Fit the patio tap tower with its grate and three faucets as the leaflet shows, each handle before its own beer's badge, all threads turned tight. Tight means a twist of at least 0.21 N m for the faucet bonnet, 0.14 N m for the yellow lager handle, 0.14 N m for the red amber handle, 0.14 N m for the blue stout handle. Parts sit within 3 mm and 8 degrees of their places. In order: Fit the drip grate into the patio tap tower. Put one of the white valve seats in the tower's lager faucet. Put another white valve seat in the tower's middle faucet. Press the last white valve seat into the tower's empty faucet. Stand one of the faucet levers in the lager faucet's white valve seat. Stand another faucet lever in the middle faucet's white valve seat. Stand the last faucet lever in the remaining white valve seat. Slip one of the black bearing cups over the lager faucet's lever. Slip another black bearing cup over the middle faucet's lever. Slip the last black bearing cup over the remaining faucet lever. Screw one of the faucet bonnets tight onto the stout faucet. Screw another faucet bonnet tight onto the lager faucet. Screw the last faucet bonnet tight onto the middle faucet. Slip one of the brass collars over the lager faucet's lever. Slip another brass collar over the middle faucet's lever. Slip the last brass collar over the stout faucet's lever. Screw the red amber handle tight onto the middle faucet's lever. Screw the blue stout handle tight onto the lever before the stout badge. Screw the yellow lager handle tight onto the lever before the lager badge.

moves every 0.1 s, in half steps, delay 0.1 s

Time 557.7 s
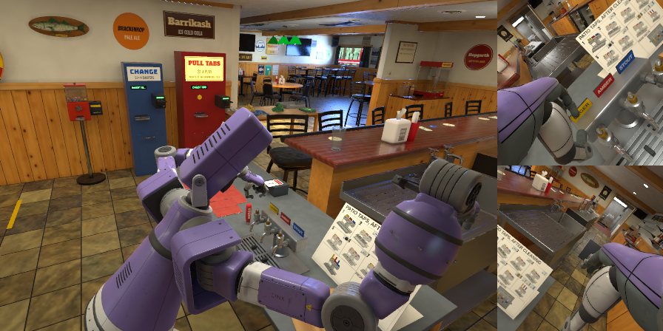C522 R612585385515597516579478557096t515488623i521606624m504606625r488607622e554608349 L518652540507600503402508484013t518473606i517433608m507456574r490460566e418611548

B500520500
B500515500
B500510500
hold
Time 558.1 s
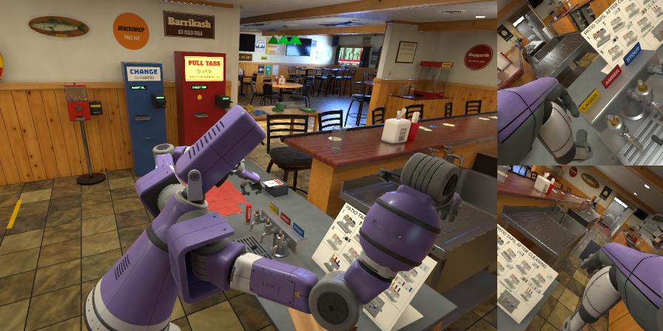C522 R608585392515597516579478557096t515488623i521606624m504606625r488607622e549608356 L514652547507600503402508484013t518473606i517433608m507456574r490460566e414611556

hold
hold
hold
hold
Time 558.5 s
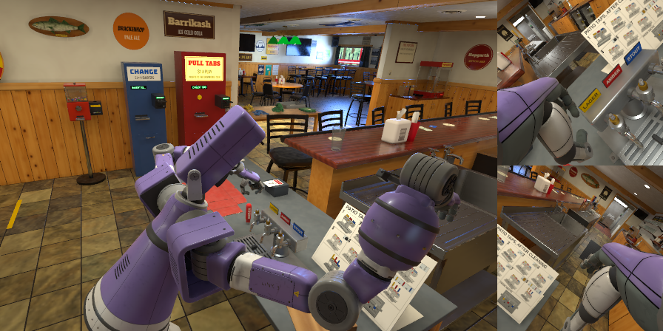C522 R608585392515597516579478557096t515488623i521606624m504606625r488607622e549608357 L514652547507600503402508484013t518473606i517433608m507456574r490460566e413611557

hold
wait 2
Lt500500501i500499502
Lt500505508i500492510m499500510
Lt501518516i500478516m498489531
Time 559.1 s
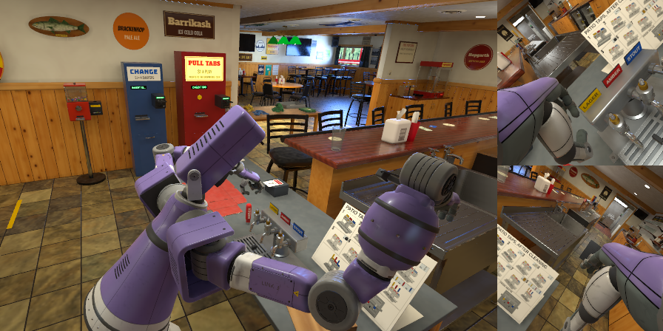C522 R608585392515597516579478557096t515488623i521606624m504606625r488607622e549608357 L514652547507600503402508484014t518473607i517433608m507456574r490460566e413611557

Lt501528516i504468513m499460546
Lt498532508i504474506m500447539
Lt498521501i506487501m502452518
Lt497510499i504494499m501472503
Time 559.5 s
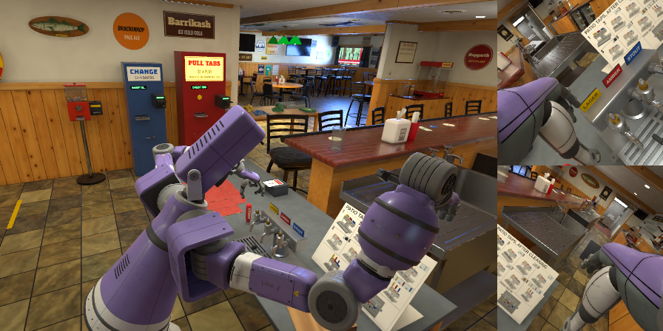C522 R608585392515597516579478557096t515488623i521606624m504606625r488607622e549608357 L514652547507600503402508484076t518501625i520400625m505422623r490460566e413611557

Lt499504499
Lm500495499
Lt500501500
L500500509500504500500t500494501i500505501m500505500
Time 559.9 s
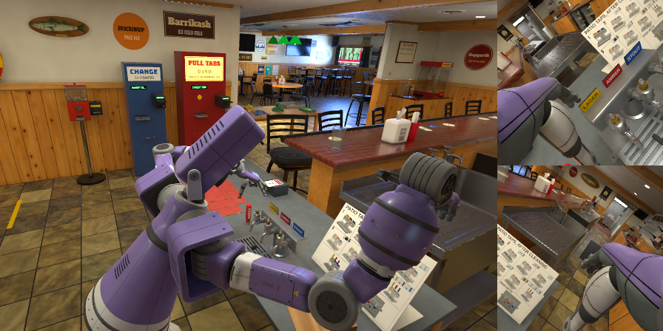C522 R608585392515597516579478557096t515488623i521606624m504606625r488607622e549608357 L514652547507600503402508484096t515512623i524394624m506394625r490460566e413611557

L498500528498512501500t500489501i500511501m500511500
L495508549499518503500t500486501i500512501m500512500
L493524565500524504500t500489501i500511500m500512500
L494538571500528504500i500511500m500512500
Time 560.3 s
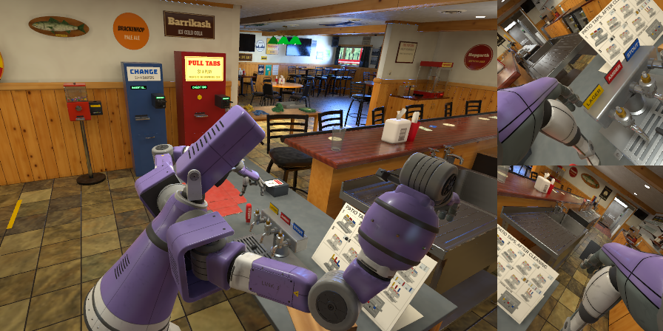C522 R608585392515597516579478557096t515488623i521606624m504606625r488607622e549608357 L514653554506600502400506493080t515501624i524406626m506405625r490460566e412612557

L495544573500528504500i500511500m500512500
L495546569500528504500t499499498i500510500m500511500
L494548567500528504500t499493499i500504500m500505500
L495550564500526504500t500490500i500503500m500503500
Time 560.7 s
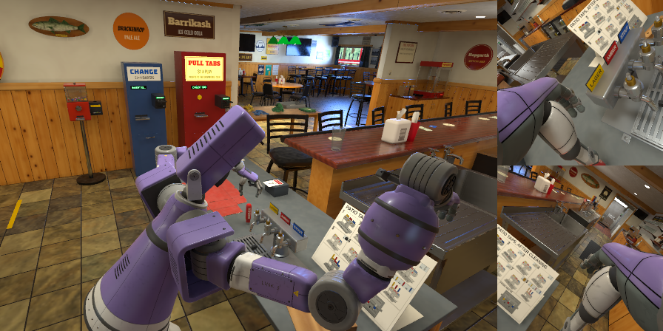C522 R608585392515597516579478557096t515488623i521606624m504606625r488607622e549608357 L512662568503600500401503513061t515495625i524420626m506420625r490460566e415613557

L495554564502524504500t500501500
L497554555502522504500t500497500i500504499m500504499r500500499
L496550542501516502500t500497500i500501500m500501500r500500501
L497538526501510502500t500496500e521500503
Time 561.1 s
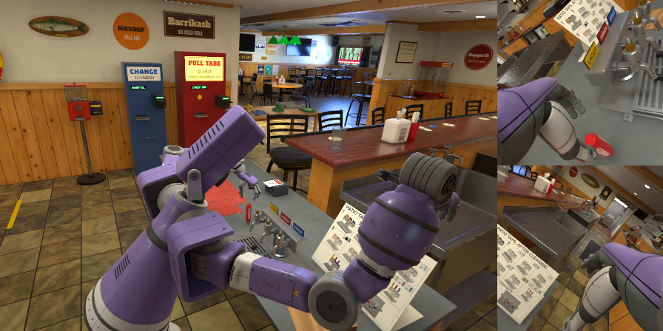C522 R608585392515597516579478557096t515488623i521606624m504606625r488607622e549608357 L511673580500600499404500530052t515490625i524423625m506423625r490460565e422614559

L499518512t500499499r500500501
Lt500495500i500502500m500502500r500500499
Lt500498500i500500499m500499500r499500500
Li500499500
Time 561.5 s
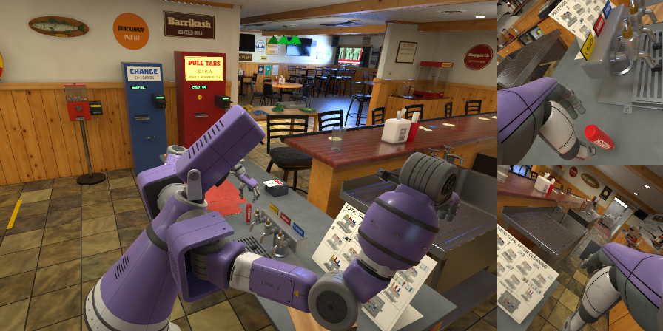C522 R608585392515597516579478557096t515488623i521606624m504606625r488607622e549607357 L511676583500600500405500532049t515486624i524422626m506423625r490460566e426614560

L502508499
L504524498500502500500
L506538499r501500500
L504544500
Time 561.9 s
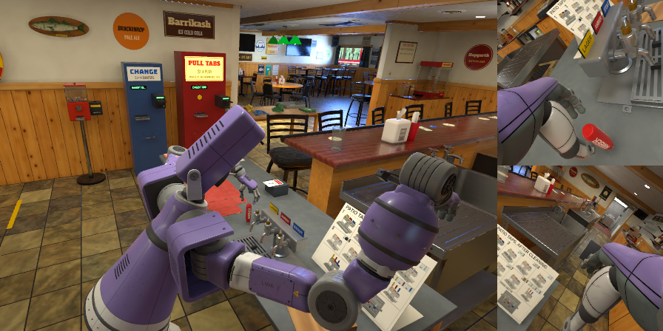C522 R608585392515597516579478557096t515488623i521606624m504606625r488607622e549607357 L512679582500600500406500533049t515485625i524421626m506421625r489460566e426614560

L502540499
L500532500
L500522500
hold
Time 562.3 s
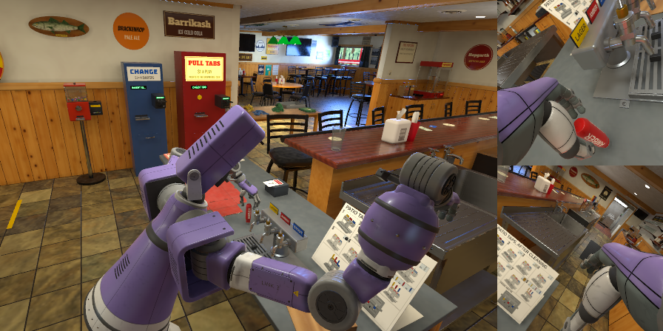C522 R608585392515597516579478557096t515488623i521606624m504606625r488607622e549607357 L512687582500600500406500533049t515485625i524421626m506421625r490460566e429617560

L500504500
hold
hold
Lt500495500i500505500m500505500
hold
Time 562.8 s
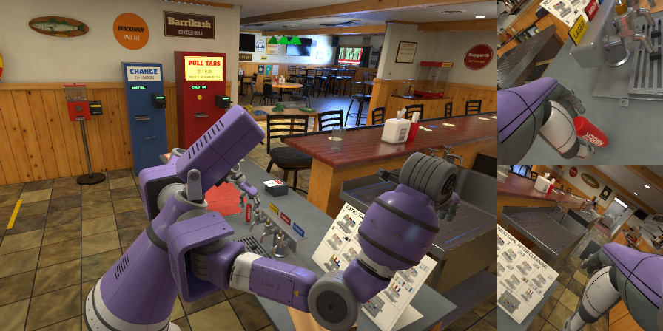C522 R608585392515597516579478557096t515488623i521606624m504606625r488607622e549607357 L512688582500600500406500533049t515485625i524421626m506421625r490460566e429617560

Lt500495500i500506500m500505500
Lt500496500i500506500m500505500
Lt500496500i500506500m500505500
Lt500496500i500506500m500505500
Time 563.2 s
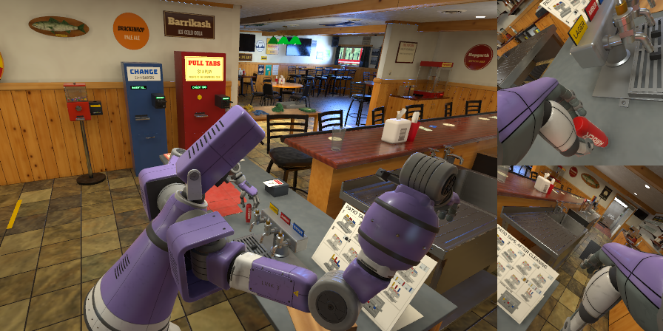C522 R608585392515597516579478557096t515488623i521606624m504606625r488607622e549607357 L512688582500600500406500533037t515479625i524428626m506428625r490460566e429617560

Lt500495500i500506500m500505500
Lt500495500i500506500m500505500
Lt500495500i500506500m500505500
Lt500498500i500502500m500501500
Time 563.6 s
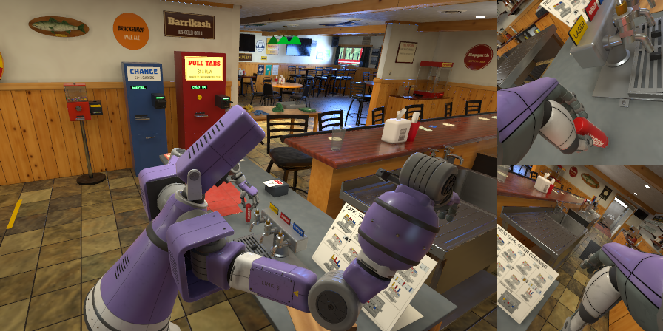C522 R608585392515597516579478557096t515488623i521606624m504606625r488607622e549607357 L512688582500600500406500533026t515475625i524435626m506434626r490460566e429617560

L500500500t500490497i499505498m500503498r500500499
Lt501481495i498509497m500507497r500500497
Lt502475492i498513496m500511496
Lr500500497
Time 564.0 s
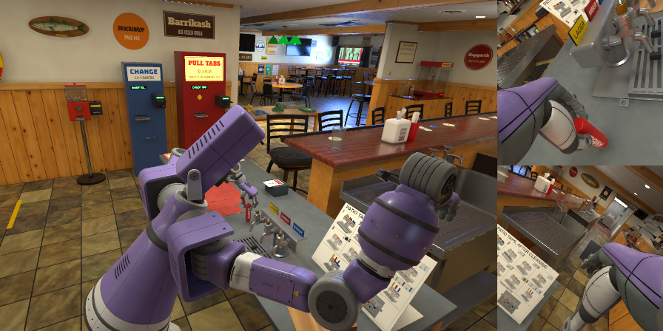C522 R608585392515597516579478557096t515488623i521606624m504606625r488607622e549607357 L512688582500600500406500533023t515473624i524436626m506435625r490460564e429617560

L502494499i498514495m500512495r500500497
L502486499r500500497
L500476500r500500497
L500470500
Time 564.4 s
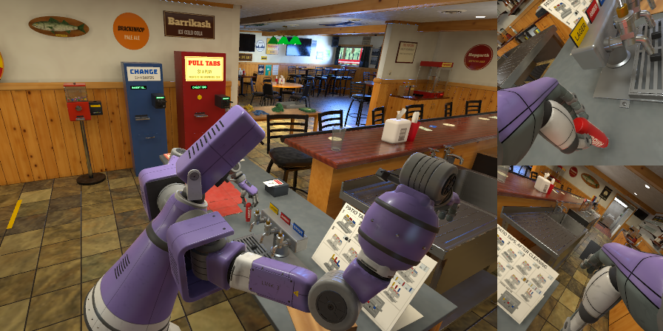C522 R608585392515597516579478557096t515488623i521606624m504606625r488607622e549607357 L512686582500600500406500533022t515473624i524437626m507435625r490460561e429617560

L500472500t503476492i498512496m499511496r500499497
L500484500
hold
Lr499499499
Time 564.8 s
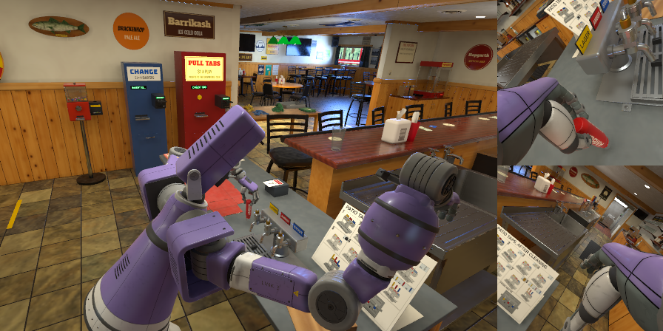C522 R608585392515597516579478557096t515488623i521606624m504606625r488607622e549607357 L512682582500600500406500533022t515473624i525437626m506435625r490459557e428616560

hold
L501488497500498500500
L503464492500494500500i497513496r500499499
L506434480502486499500
L512408461500472500500e464472495
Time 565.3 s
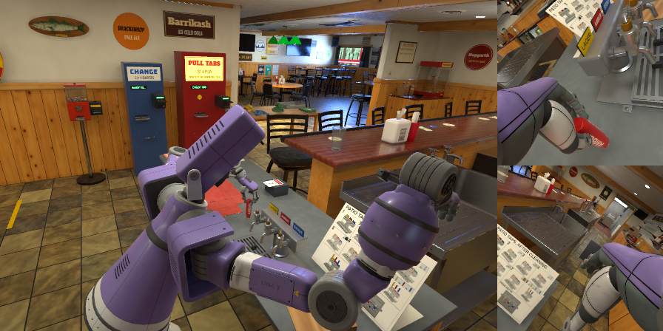C522 R608585392515597516579478557096t515488623i521606624m504606625r488607622e549607357 L512679582500600500405500531022t515473624i524437626m506435625r489458556e427615560

Re500498496 L515394444500460500500e463470491
L521392432500452500500
L522396425500446500500
L523402423498442501500
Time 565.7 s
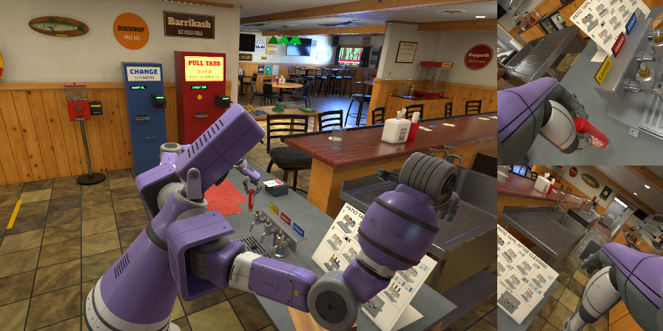C522 R608585392515597516579478557096t515488623i521606624m504606625r488607622e549607357 L515662573500600501401500511022t515473624i524436626m506435625r490457556e420610558

L525402417498436501500
L528410414500434500500
L529412407500430500500
L531420401500426500500
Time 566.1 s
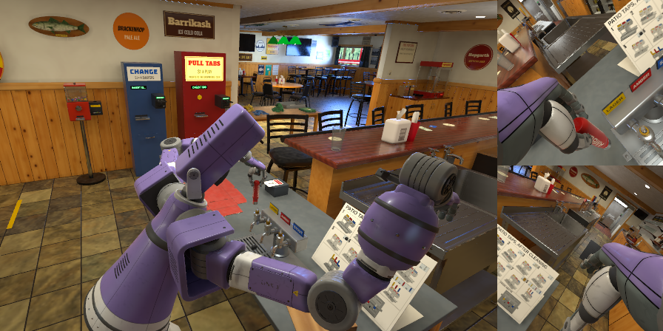C522 R608585392515597516579478557096t515488623i521606624m504606625r488607622e549607357 L520640555499600501407500464022t515473624i524436626m506435625r490457556e424603558

L532432396498422501500
L533448393498422501500
L534460391498420501500
L532476391498420501500e637420419
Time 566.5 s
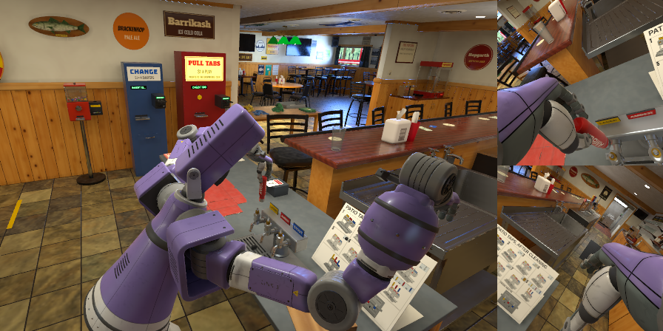C522 R608585392515597516579478557096t515488623i521606624m504606625r488607622e549607357 L526625534500600500438500422022t515473624i524436626m506435625r490457556e446587554

L527496407501432502500e612440420
L516520441501456502500e574474447
L508530474498480501500e539500479
L502522495498494501500
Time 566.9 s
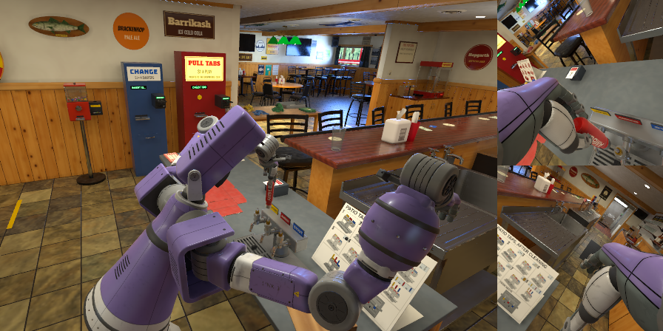C522 R608585391515597516579478557096t515488623i521606624m504606625r488607622e549608357 L531624516500600501479501402022t515473624i524436626m506435625r490457556e469575540

hold
hold
hold
L498516501
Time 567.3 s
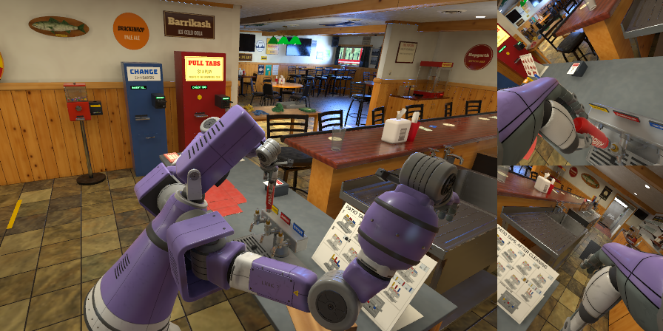C522 R608585392515597516579478557096t515488623i521606624m504606625r488607622e549608357 L532626516499600500481500402022t515473624i524436626m506435625r490457556e471576540

L499532503499500498500
L499542503
L500538500499500498500
L500530500
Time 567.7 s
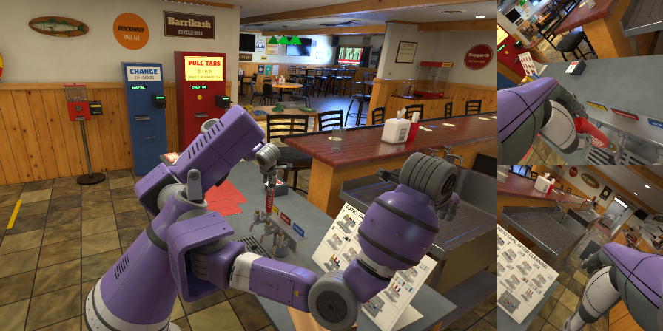C522 R608585392515597516579478557096t515488623i521606624m504606625r488607622e549608357 L532632516500600500481500402022t515473624i524436626m506435625r490457556e471578541

L500520500
L500516500
L500514500
hold
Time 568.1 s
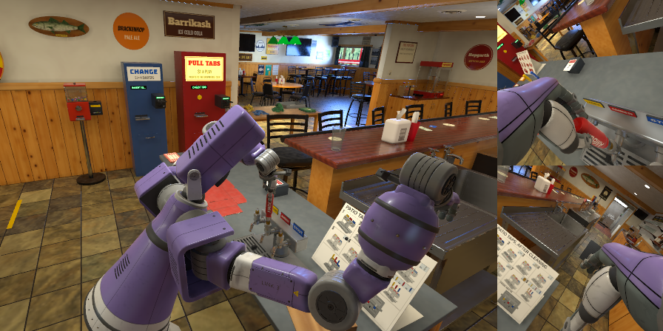C522 R608585392515597516579478557096t515488623i521606624m504606625r488607622e549607357 L532637516500600500481500402022t515473624i524436626m506435625r490457556e472581542

L498504501
hold
hold
L500506500500548500500t502475492i498515495m500512495e464504522
L502506499498598501500t502474491
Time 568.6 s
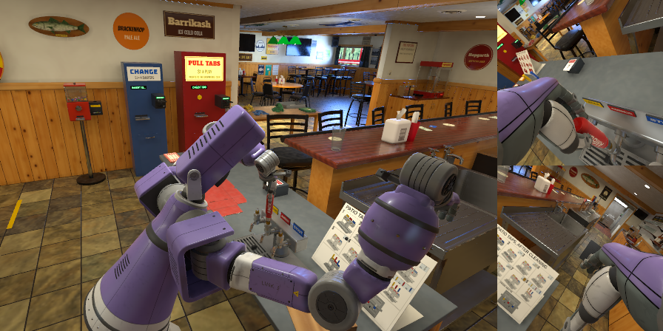C522 R608585392515597516579478557096t515488623i521606624m504606625r488607622e549608357 L532637516501600500479500402022t516473624i524436626m506435625r490457556e472581542

L500506500498624501500
L502506499500626500500t503474491e401552556
L501506497500622500500
L501504497500618500500
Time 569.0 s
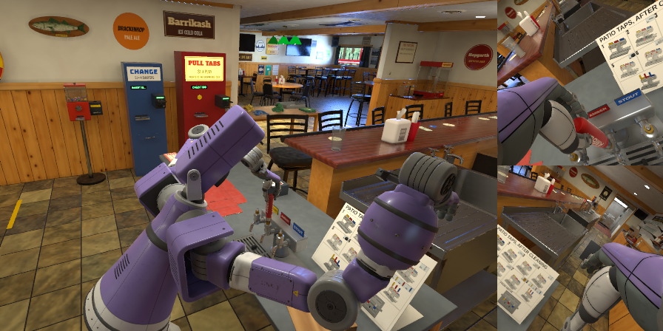C522 R608585392515597516579478557096t515488623i521606624m504606625r488607622e549608357 L532637515499600500413499451022t515473624i524437626m506436625r490457556e456587552

L501506497497612499500
L501506497497612499500e468540515
L501504497497608499500
L503504496500606500500e524550509
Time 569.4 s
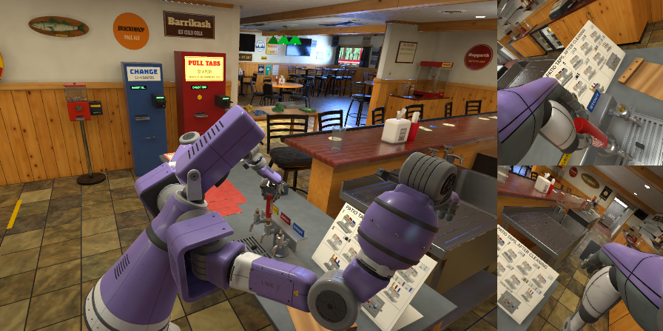C522 R608585392515597516579478557096t515488623i521606624m504606625r488607622e549608357 L532637515499600500403499525022t515473624i524437626m506436625r490457556e444597558

L503506496500610500500
L500506496498614501500
L500504496498622501500
L500504496498626501500
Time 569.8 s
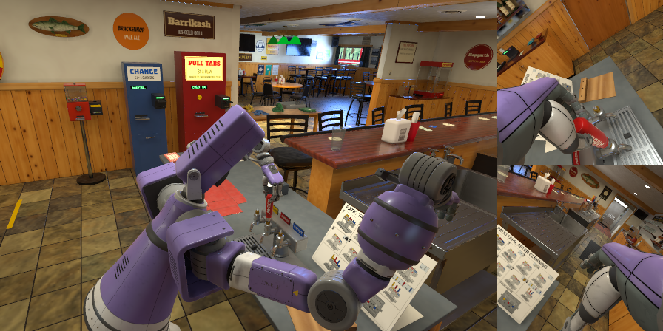C522 R608585392515597516579478557096t515488623i521606624m504606625r488607622e549608357 L532637515499600501449498586022t516474625i524438626m506436625r490457556e452605558

L500506496498628501500e602506463
L498506496498628501500
L498504496499626503500e594490446
L498504496501614502500e577470448
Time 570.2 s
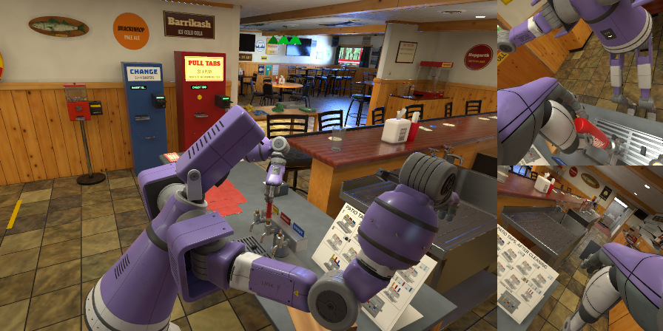C522 R608585392515597516579478557096t515488623i521606624m504606625r488607622e549608357 L531638515500600501533499594022t516474625i524438626m506437625r490457556e472607551

Re501500497 L499504494501606502500e556434447
L498504496501600502500e538400440
L499504498501610502500e530388428
L497504499500610500500t499472490m500509496e525406431
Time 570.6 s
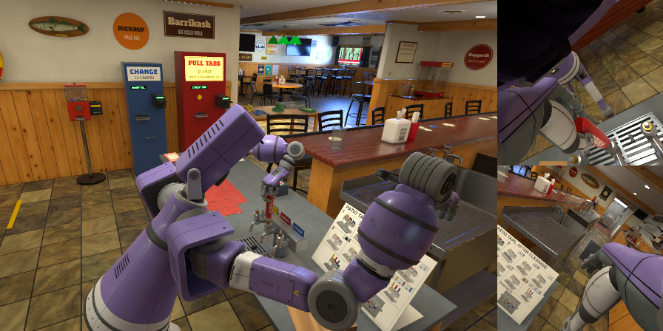C522 R608585392515597516579478557096t515488623i521606624m504606625r488607622e549607357 L531638515501600501588499547022t518474625i524438626m506437625r490457556e484595540

L497504499499602503500e514436447
L498504501499580503500e507464468
L499504498499546503500
L499504498500518500500
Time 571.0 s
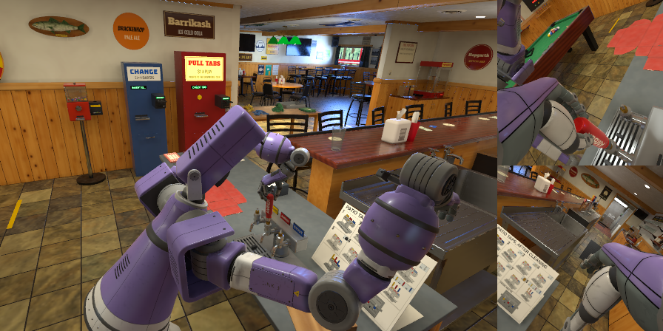C522 R608585392515597516579478557096t515488623i521606624m504606625r488607622e549608357 L531638516501600501599499485022t517474624i524437626m507437625r490457556e487581530

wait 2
Lt499482495i498509497m499507498
Lt500496499i500502499m500502499
Lt500501500i500499500m500499500
Lt500501500i500499500m500498500
Lt500501500i500498500m500498500
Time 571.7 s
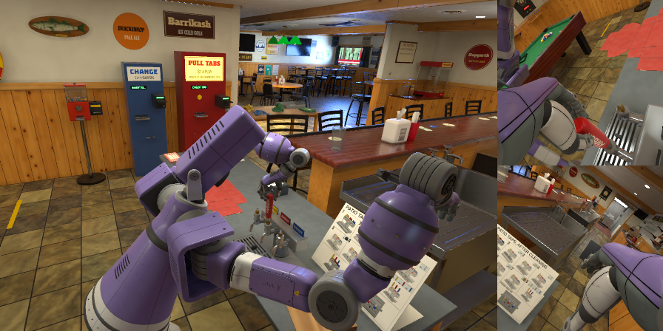C522 R608585392515597516579478557096t515488623i521606624m504606625r488607622e549608357 L531638516501600501598499482024t517475625i525436626m506436625r490457556e487580529

Lt500502500i500498500m500497500
Lt499504500i499492500m500495500r500501502
Lt498503500i499494500r500502506
Lt498500500r501503507
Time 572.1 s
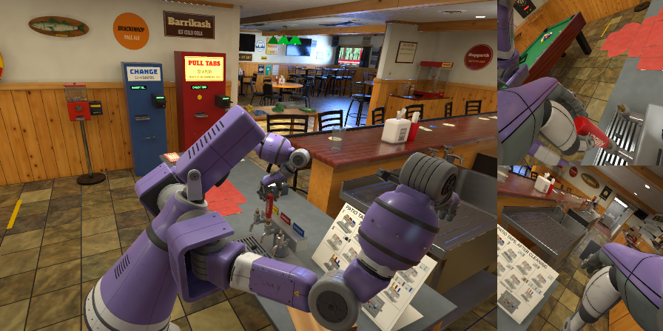C522 R608585392515597516579478557096t515488623i521606624m504606625r488607622e549608357 L531638515501600501598499482029t517477625i525434626m506433625r490457556e487580529

Lr500502506
L500500500500486500500t499498500i500501500r500500504
L499500498500442500500r500500503e499506507
L499500498500400500500
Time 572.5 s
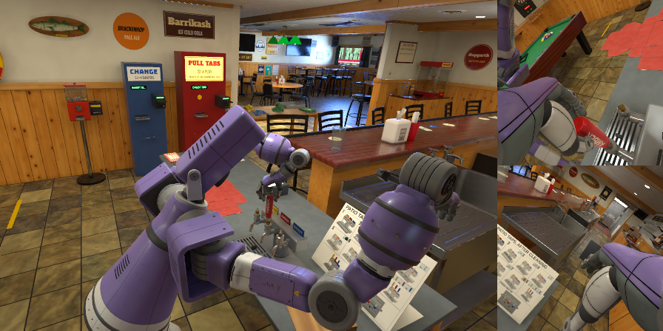C522 R608585392515597516579478557096t515488623i521606624m504606625r488607622e549608357 L531638515501600501599499485034t515478625i524429626m506430625r490460564e488580529

L502500499500378500500
L502502499500378500500e460530555
L502500499499376498500e440534569
L500500500497376499500e423542576
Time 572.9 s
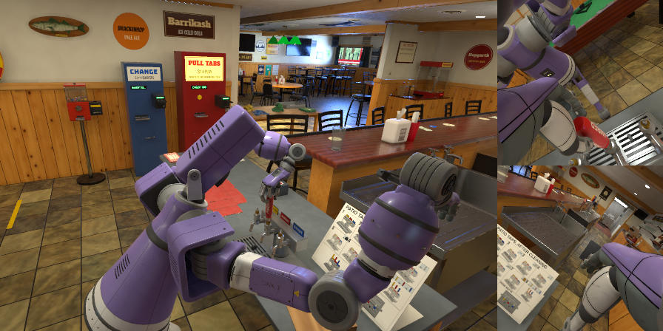C522 R608585392515597516579478557096t515488623i521606624m504606625r488607622e549608357 L531638515500600502582499557033t515478625i524430626m506430625r490460566e483584536

L500498500497376499500e411540573
L500500500497374499500
L503498501499374498500t501499500e393516551
L503498501499374498500
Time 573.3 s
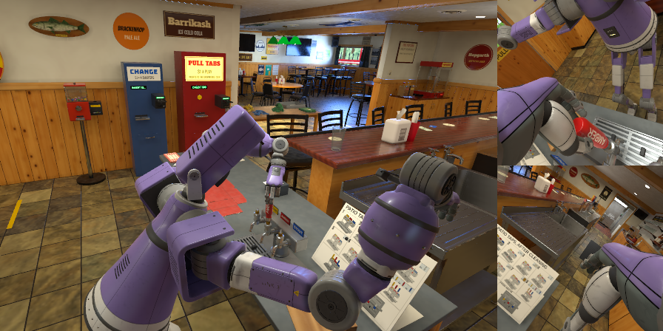C522 R608585392515597516579478557096t515488623i521606624m504606625r488607622e549608357 L532638515499600502509498600034t515478625i524430626m506430625r490460566e466591550

L503498501499378498500e401486520
L502498499498382496500t500499500
L500498500498394496500e434456492
L500496500498408496500e456460488
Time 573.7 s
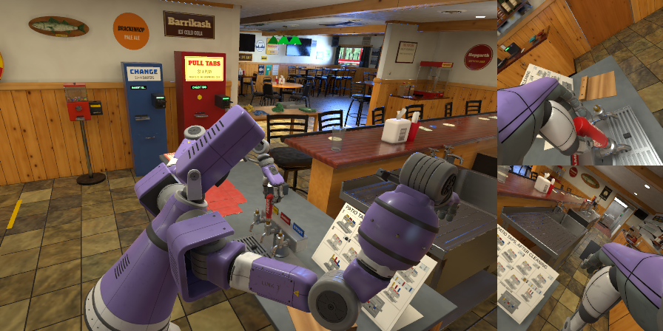C522 R608585392515597516579478557096t515488623i521606624m504606625r488607622e549608357 L532639515498600501430498572033t515478625i524430626m506430625r490460566e448588554

L500498500499414498500e476478491
L500500500500414500500e495496498
L500500500502412499500e514508502
L501498502502406499500e537512502
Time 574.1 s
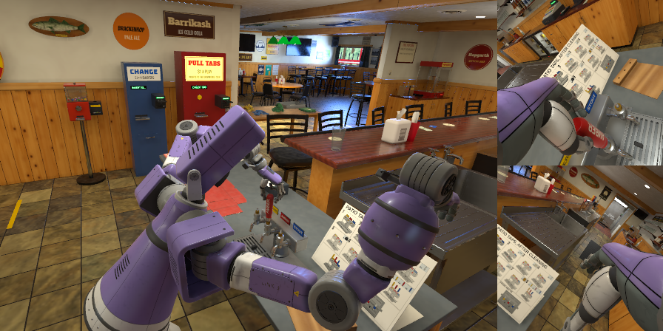C522 R608585392515597516579478557096t515488623i521606624m504606625r488607622e549608358 L532638515498600499401498516033t515477625i524430626m506430625r490460566e442583553

L501500502502394499500e563518501
L501500502502384499500e588502485
L500502500500380500500
L500498500502376499500
